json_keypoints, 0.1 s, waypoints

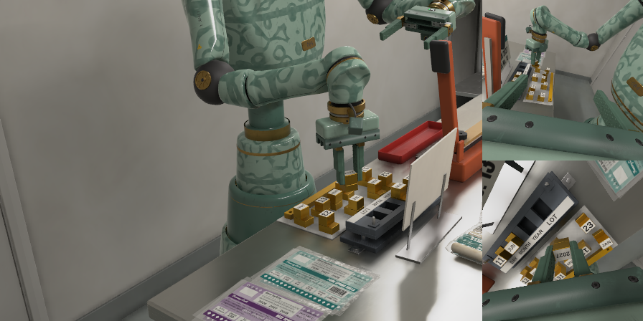R 422 -315 103, 2 1 -100, -61 -80 -2, 25. L 370 61 287, -20 -95 -25, -98 19 7, 110. Base. Camera 973 -1316 617, -59 72 -38, 79 60 -8
{"right": {"points": [420.6, -316.3, 222.8, 436.2, -296.6, 103.3, 408.7, -332.7, 102.4]}, "left": {"points": [394.1, 175.0, 317.6, 306.2, 73.8, 292.1, 433.5, 49.1, 282.7]}, "base": [0.0, 0.0, 0.000]}

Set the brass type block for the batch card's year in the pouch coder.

{"right": {"points": [432.5, -311.8, 224.2, 446.4, -304.1, 104.8, 427.1, -310.6, 103.9]}, "left": {"points": [393.9, 175.1, 317.8, 306.1, 73.8, 292.3, 433.4, 49.2, 282.9]}, "base": [-0.4, 0.0, 0.000]}
